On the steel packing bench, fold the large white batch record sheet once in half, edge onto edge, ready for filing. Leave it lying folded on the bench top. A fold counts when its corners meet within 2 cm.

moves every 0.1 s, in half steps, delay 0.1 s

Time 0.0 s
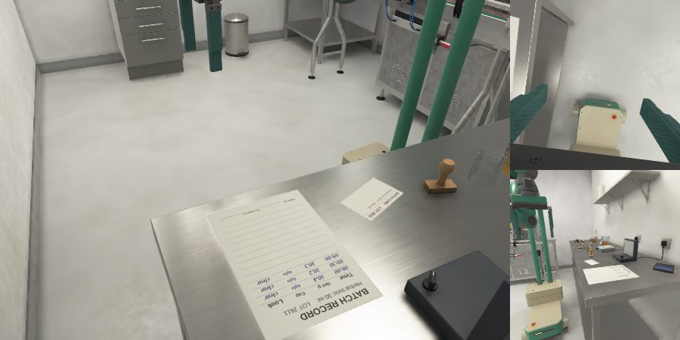C537 R474579452500600500452500588128e464513548

hold
R505500491e495512489
R513500476e487528471
R525500458500502500500e486526451
R533500443e494508434
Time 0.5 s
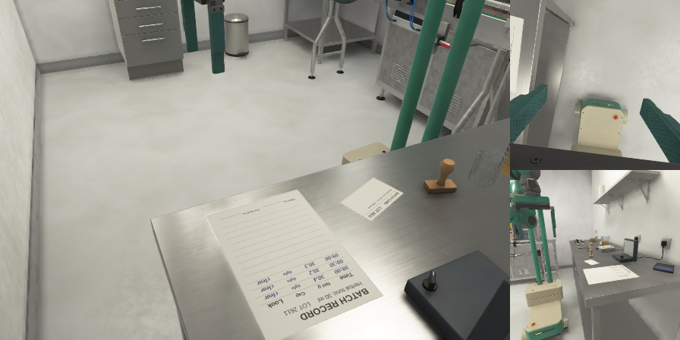C537 R476579448500600500453500588128e463516545

R540500429500502500500e501494422
R546500419500504500500e506490413
R549500416e511492409
R549498416498502501500e515494409
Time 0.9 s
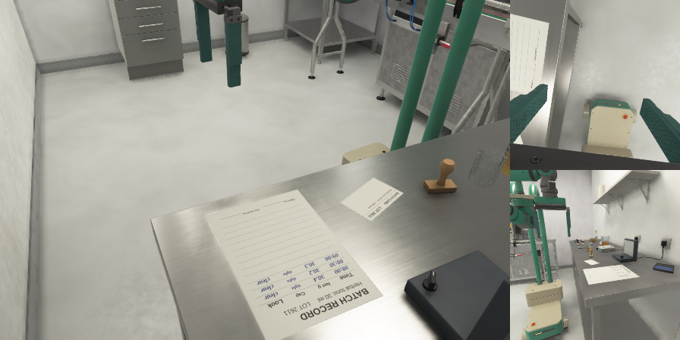C537 R485579432500600500455500589128e463516528

R549500416498504501500e518498410
R548502414e522500410
R548510414500502500500e525504411
R547516416e528508414
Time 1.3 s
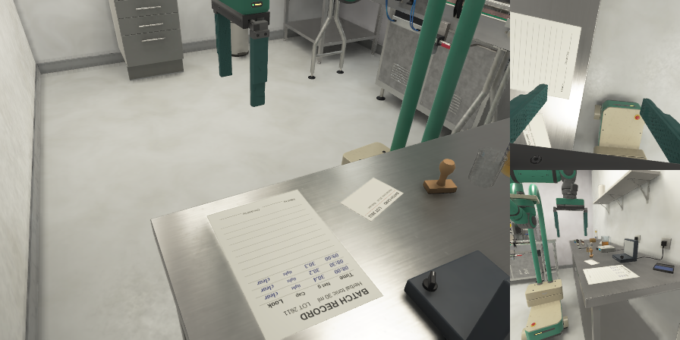C537 R496579413500600501457499590128e467515507

R546524419497504499500e528514419
R547532421e530520422
R545540422498502501500e533524423
R542544425498502501500e534528425
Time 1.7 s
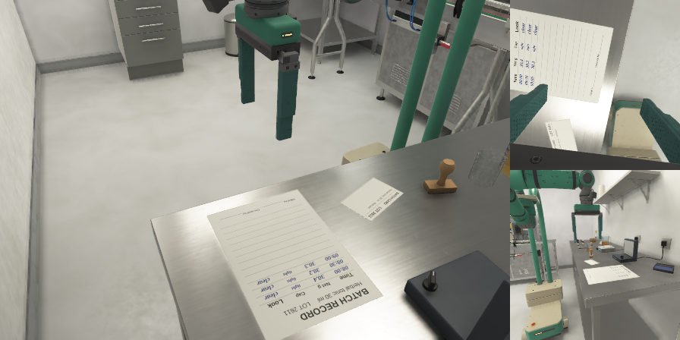C537 R507585395500600500459500591128e474518488

R540550429e534532431
R539554431498502501500e537534432
R537554437e536536439
R532550445498502501500e532532450
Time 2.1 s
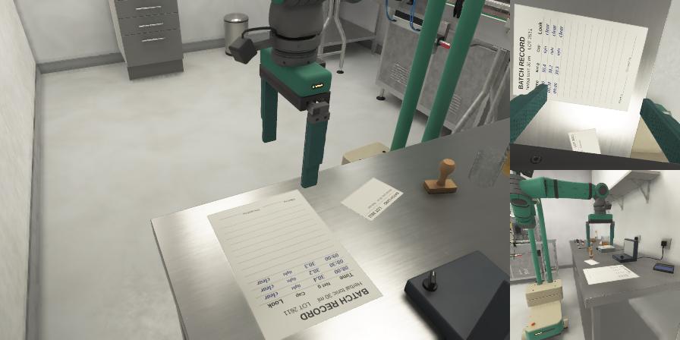C537 R516597379500600501460499592128e482525472

R525542458e524526462
R515532471e517520475
R508518485
R505506496
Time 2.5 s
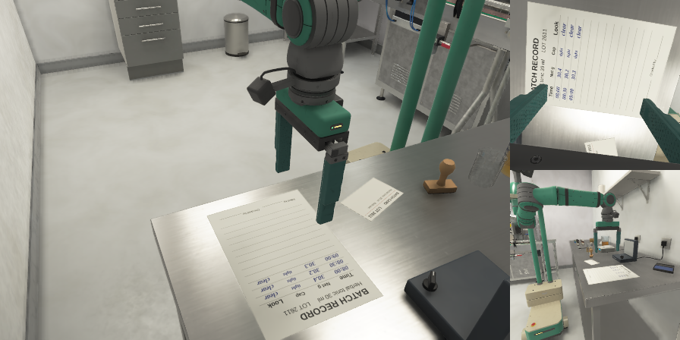C537 R521605370500600500461500592128e488531462

R502500499500502500500
R503498501
hold
R493510499
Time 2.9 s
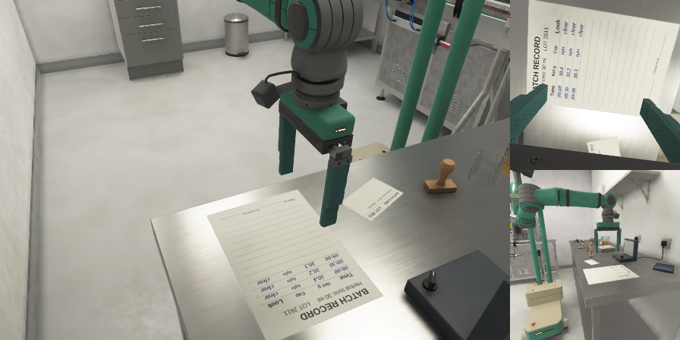C537 R522606370500600500461500592128e489532461

R485526496
R480548494
R479568492e493536499
R481578493e495540498
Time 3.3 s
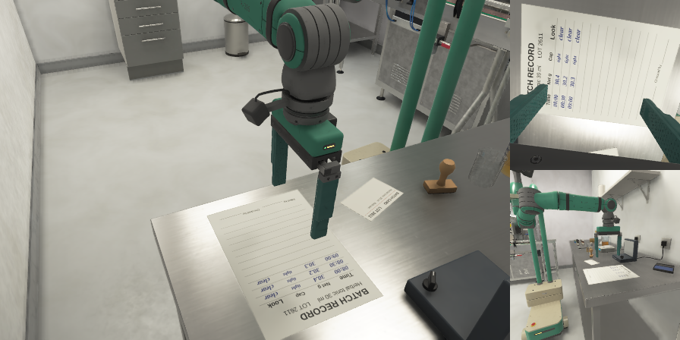C537 R518614369500600500462500592128e488536461

R487580495e497544497
R492574497e497540497
R499560498e499532498
R500544500e499524498
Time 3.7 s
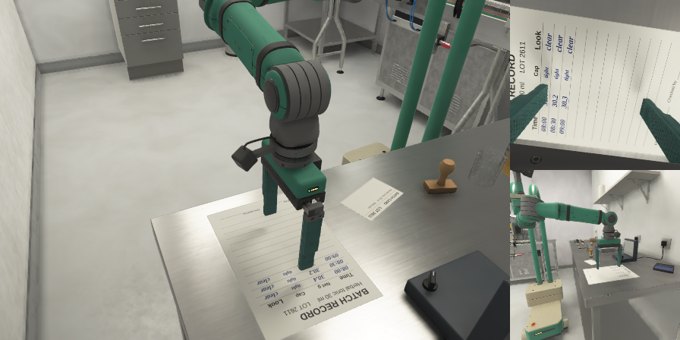C537 R515630369500600501462500592128e488545460

R502530499e501516497
R502522499
R502516499
R499508498
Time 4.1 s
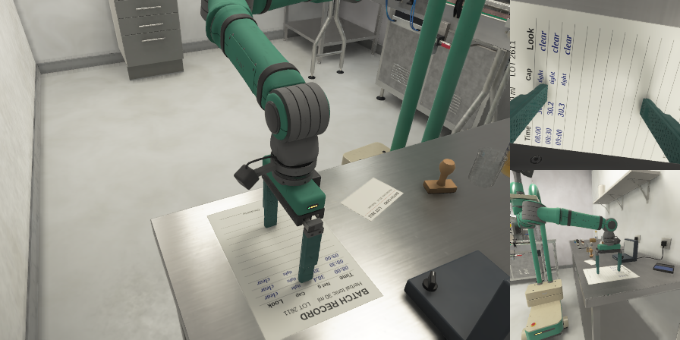C537 R516637368500600500461500592128e488550459

R498504501
R496504502500500500500
hold
R498504501500500500485
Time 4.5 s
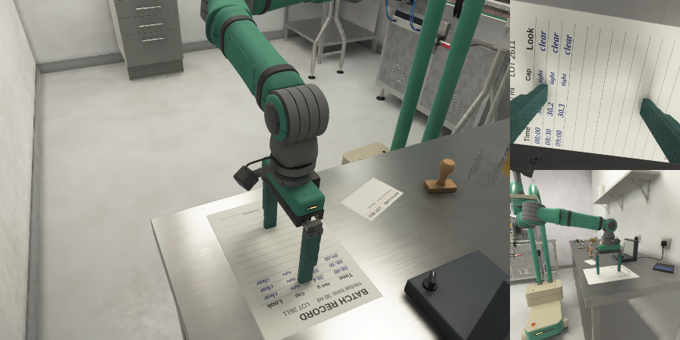C537 R515637368500600500461500592128e488550460

hold
R500506500500500500490
R500506500500500500490
R503506503500500500490
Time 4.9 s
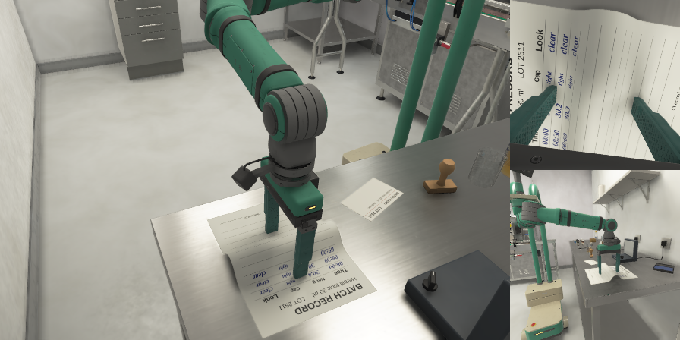C537 R515637368500600500461500592103e488550460

R501504502500500500490
R498504501500500500490
R496502502500500500490
R496500502500500500490
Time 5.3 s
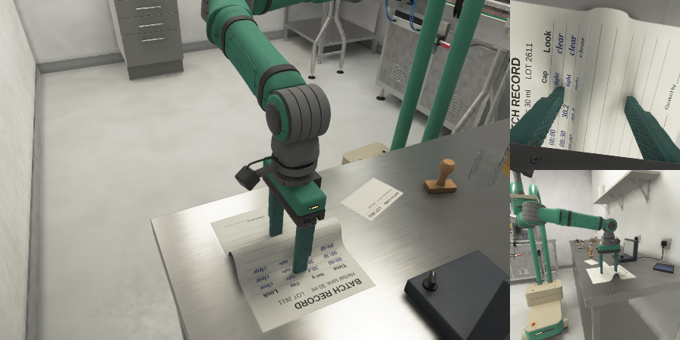C537 R516637368500600500461500592083e488550460

R498500501500500500490
R502498499500500500490
R502494499500500500490
R502492499500500500490
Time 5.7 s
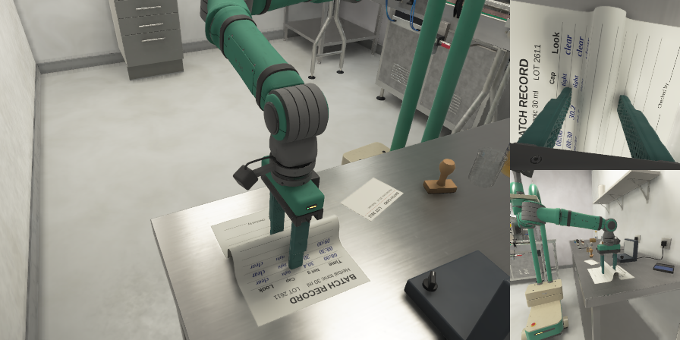C537 R515637368500600500461500592063e488550460

R501488502500500500490
R503486501500500500490
R500484500500500500490
R502482499500500500490
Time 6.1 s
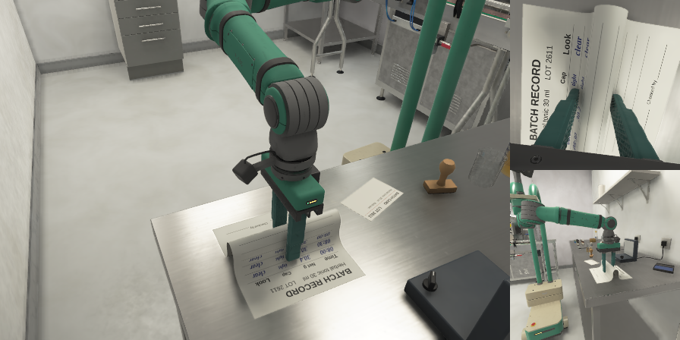C537 R515634368500600500462500592043e488549460

R502480499500500500490
R502478499500500500490e502482499
R501472497497500497490e496480506
R501462493491500495490
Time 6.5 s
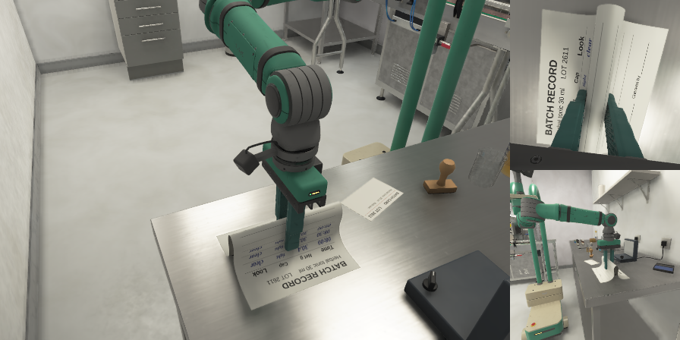C537 R515630368500600500462500592024e488546460

R502454490484500494490
R504448485476500491493
R508448479472500487493
R510456478469500486500e460498552
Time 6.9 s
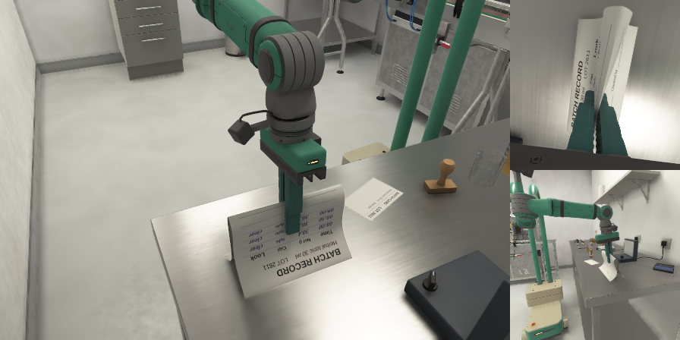C537 R516619365506599485462516591003e482542466

R509468481469500486495e462506551
R506480484472500487500
R506490489481500491500
R506496495
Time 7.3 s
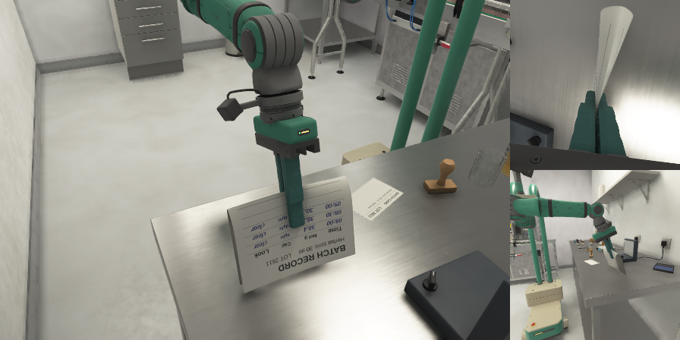C537 R518613361515592464465539585002e474544477

R499500498497500499500
R496500500
R496500502
R498500501
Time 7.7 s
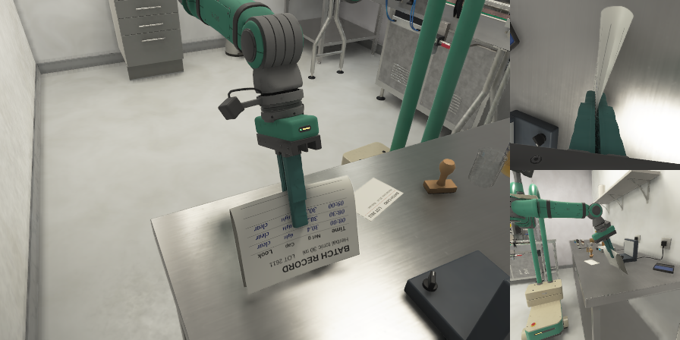C537 R518613361516591462465541584002e473545478

hold
hold
hold
hold
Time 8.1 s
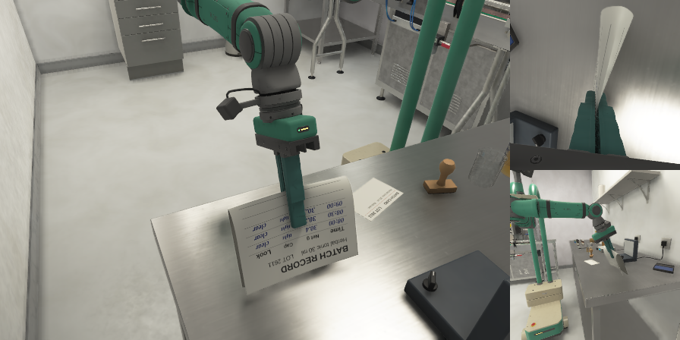C537 R518613361516591462465541584002e473545478

R504500500
hold
hold
hold
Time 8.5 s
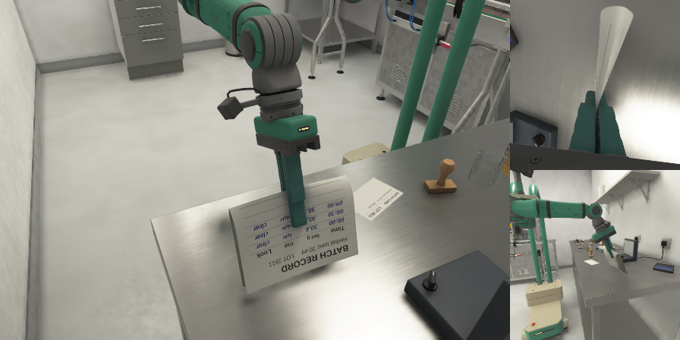C537 R518613361516591462465541584002e473545479

R502502499487500495500
R500508500475500489500
R496516506467500487500e460556571
R494524511465500486500e462568584
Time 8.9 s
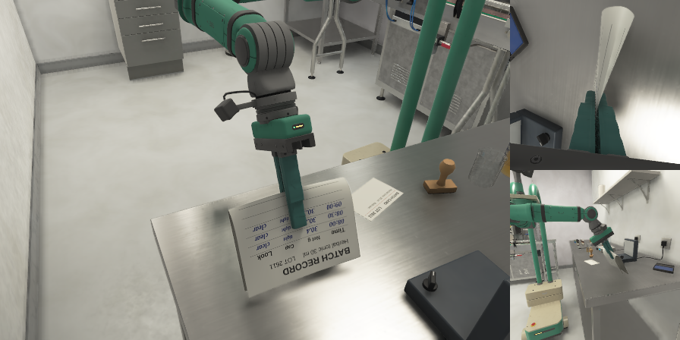C537 R518614361520585452467552579002e470550484

R489532523465500486500e464586594
R486540531466500485500e473598599
R486544535470500487500e485598595
R486544537475500489500e495588584
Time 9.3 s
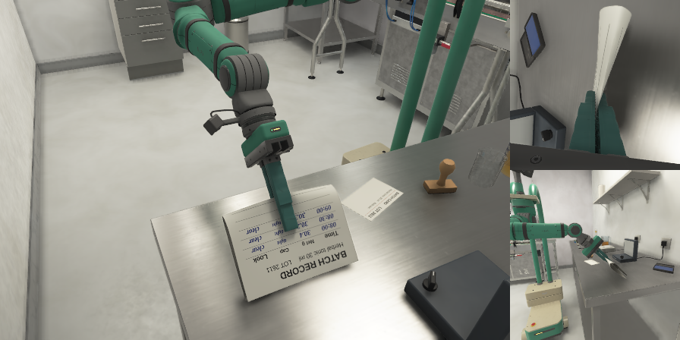C537 R516622367528567432474574562002e462567503

R487540533483500492500
R488530527491500495500
R494518516497500497500
R503504505
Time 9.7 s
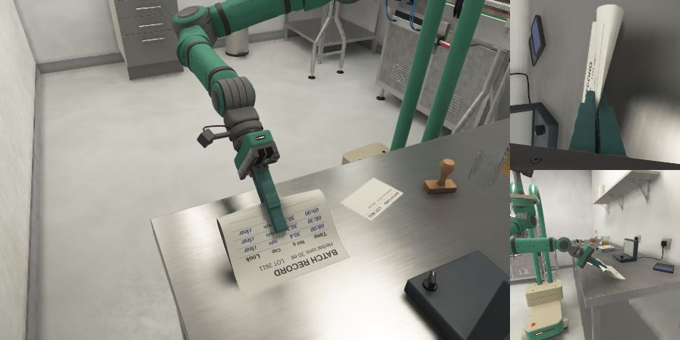C537 R513630373531557424478582553002e462583519

R500500500
R497500499500500500500
R496500500
hold
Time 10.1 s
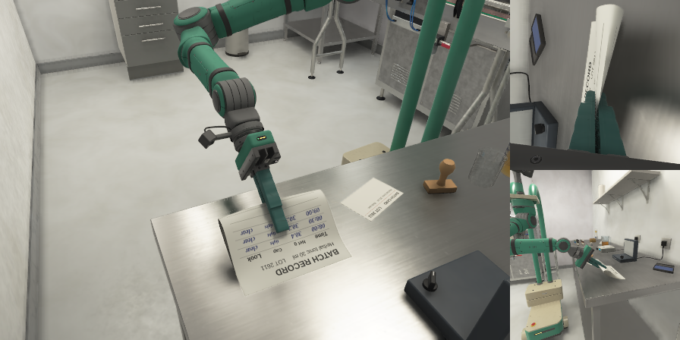C537 R513630373531557424478582553002e462584520

hold
R502500499500500500530
hold
hold
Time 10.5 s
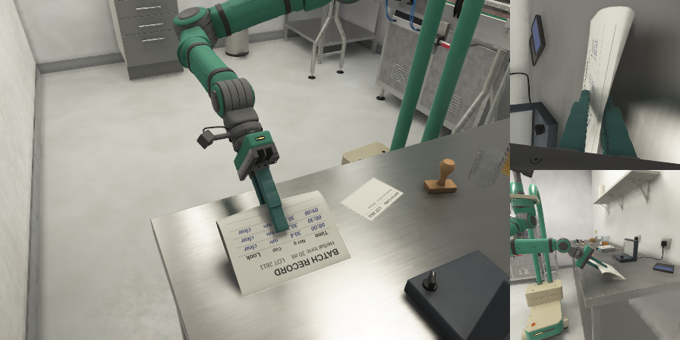C537 R513630373531557424478582553030e462584520

hold
R501500502
R497500512
R490500527
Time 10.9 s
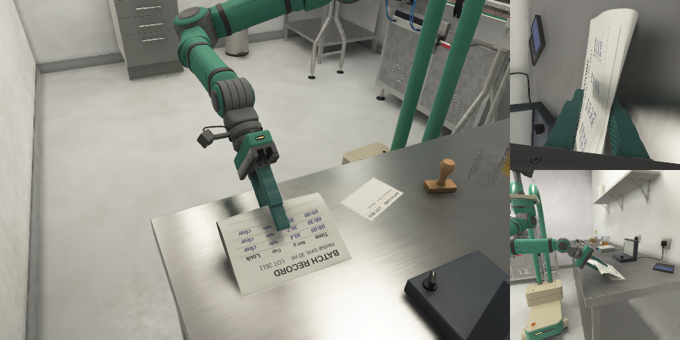C537 R513630374531557424478582553032e462584520

R484500541e492490544
R478500552
R476498557
R475496556
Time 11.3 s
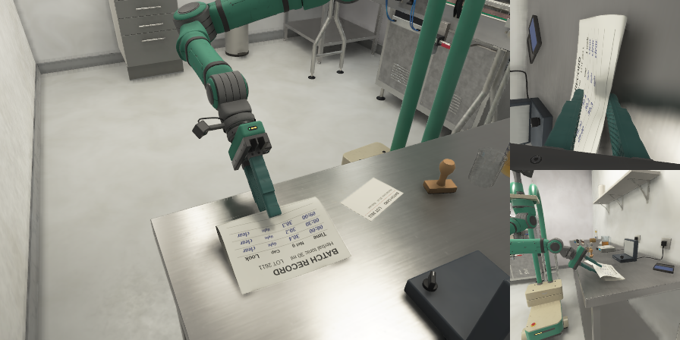C537 R509630384531557424478582553032e461583529

R480496547e496486548
R486496535
R493498519
hold
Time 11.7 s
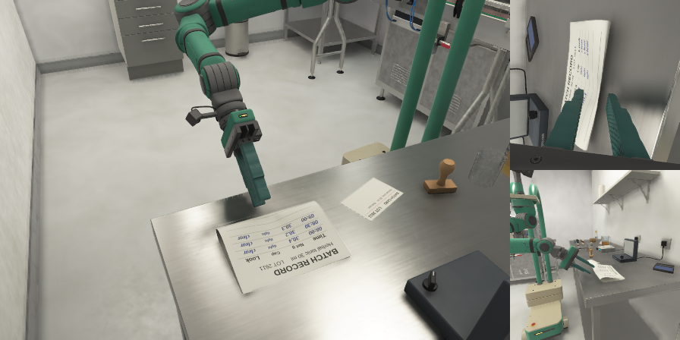C537 R505629393531557424478582553032e460581540

hold
R500498500
hold
hold
R500498500503490507500
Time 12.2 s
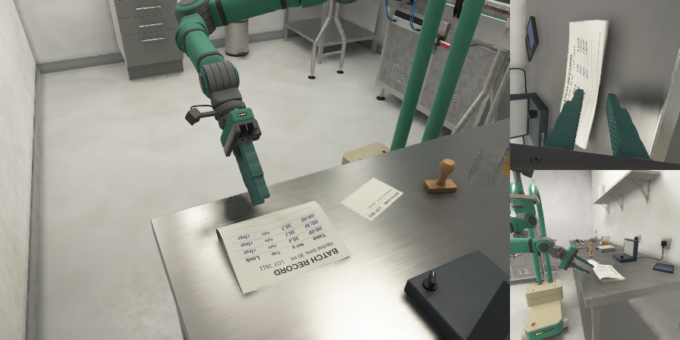C537 R504629393531557424478582553032e460581541

R504494500506480513500
R499490498508476516500
R496484500509472520500
R497480499509470520500
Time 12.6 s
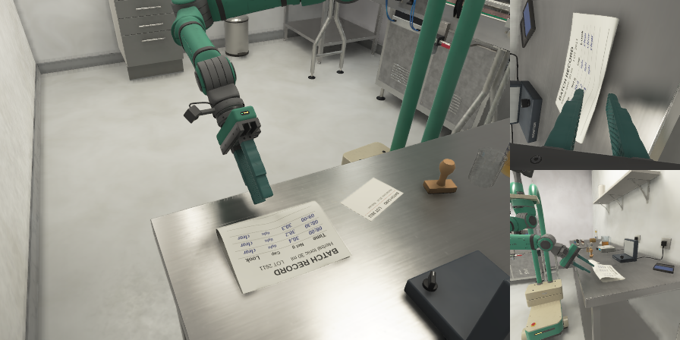C537 R505628393535563430465578552032e459574537

R497478499507470521500
R501480497507470521500
R502482495509470520500e499456450
R503490492509470520500e502456446
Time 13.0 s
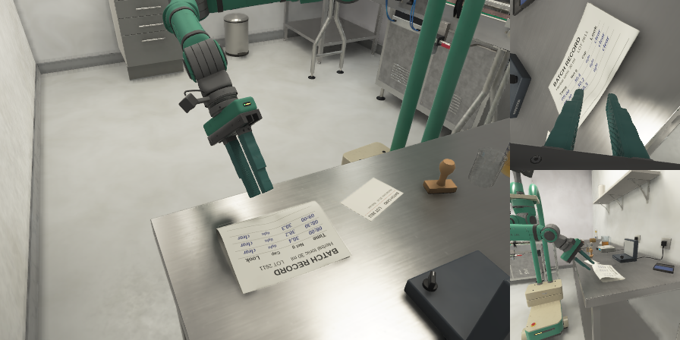C537 R505623393539573443442567546032e457566528

R503496492509470520512
R502498490509470520500
R500498491509472520520
R500498491508472523500
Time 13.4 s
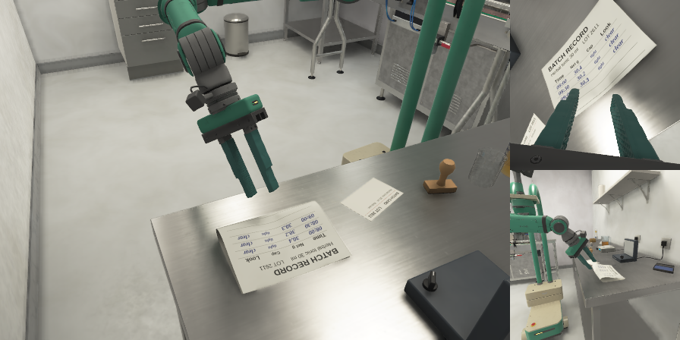C537 R505622391539582458423554534044e458558516

R501498488508470523523
R501498488509470520500
R502498490509472520522e518466443
R502500490509472520500e521464446
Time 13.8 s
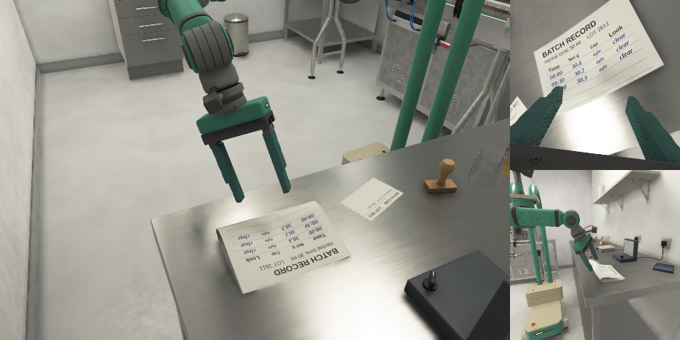C537 R505621389533590472409539518087e461551503

R500502491509470520514
R498506492508470523500
R503508492508470523504
R504512494509470520500
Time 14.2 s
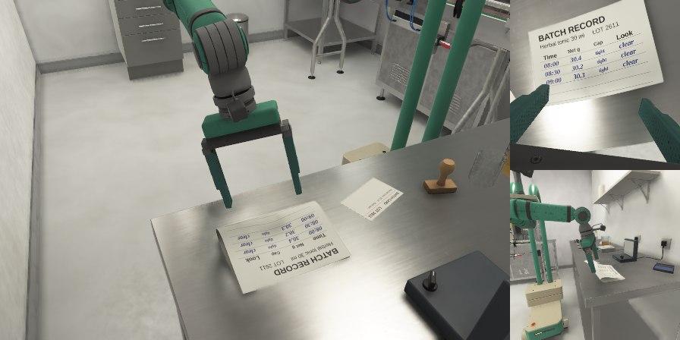C537 R505622387523596485403523498124e466545492

R501516497509472520500
R499522498507472521500e525482460
R500524500507472521500
R500522500508476518500
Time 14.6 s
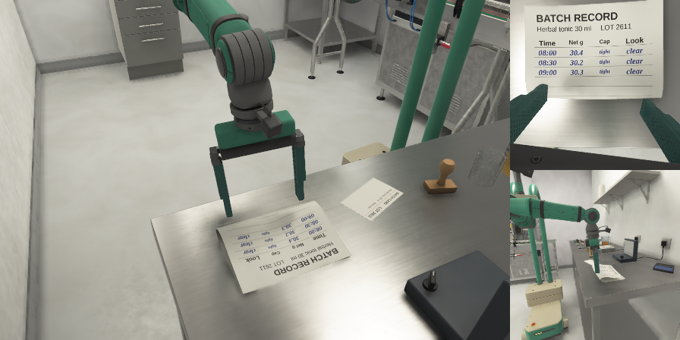C537 R506626386510599495403509477128e472542482

R498522501506482513500
R498528501503490507500
R498532501
R502530499
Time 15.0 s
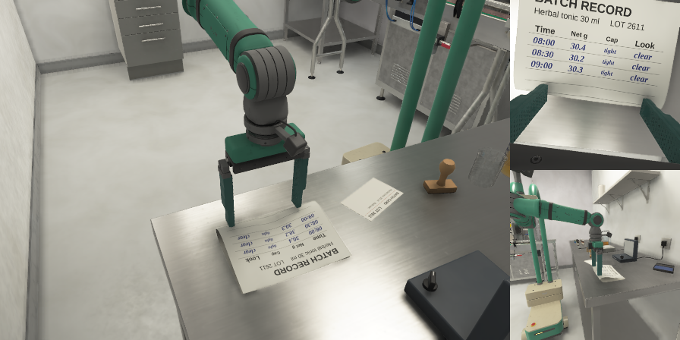C537 R506631386500600500407500463128e475542476

R500524500
R500520500e500506500
R500514500
R503506501
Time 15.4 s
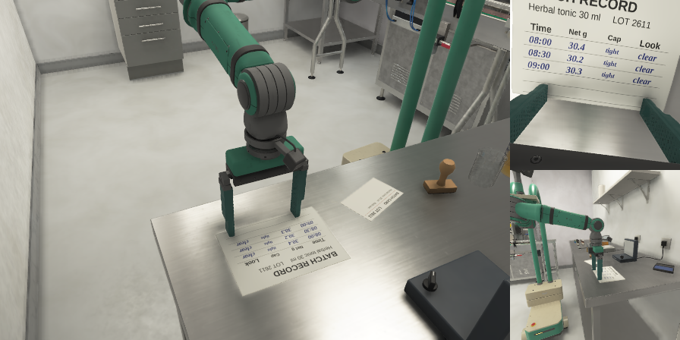C537 R505637386500600500407500463128e475545475

R501504502
hold
R496504502
R496502502500500500500
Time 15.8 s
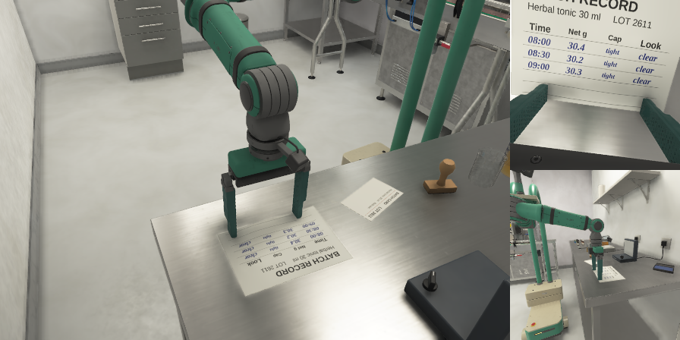C537 R506637386500600500407500463128e476545475

R496486502
R500466500
R502440499e500464504
R502420499e503452505
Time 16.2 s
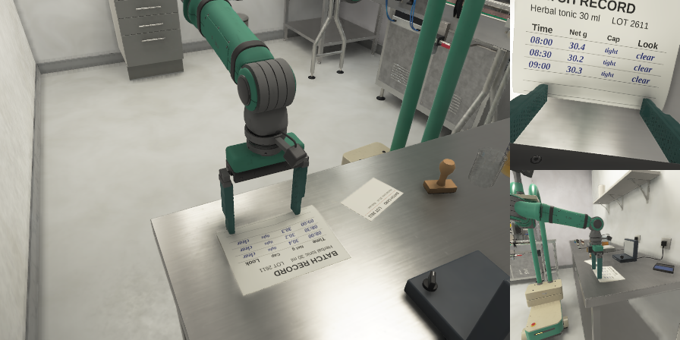C537 R506634386500600500407500463128e475544476

R502410499e503450507
R502414499e505454506
R500430500e504462505
R501450502e503474503
